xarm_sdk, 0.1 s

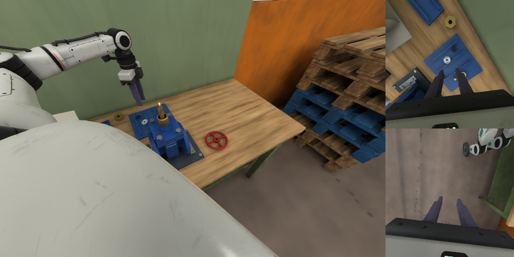R 382 -588 1128, 1 0 -100, 40 92 0, 45. L 369 592 938, -1 0 -100, 77 64 -1, 38. Base. Head 40 49. Camera 130 51 1329, 50 43 -75, 64 -76 0
right.set_servo_cartesian([381.5, -587.8, 1127.8, 179.9, 0.3, 156.3])
right.set_gripper_position(302)
left.set_servo_cartesian([368.8, 591.8, 937.5, -179.7, -0.1, 129.7])
left.set_gripper_position(250)
base.move(0.0, 0.0, 0.0)
head.move(40.1, 48.7)

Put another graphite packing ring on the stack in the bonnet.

right.set_servo_cartesian([381.6, -587.8, 1127.7, 179.9, 0.3, 156.3])
left.set_servo_cartesian([362.3, 624.2, 915.5, -180.2, -0.1, 139.2])
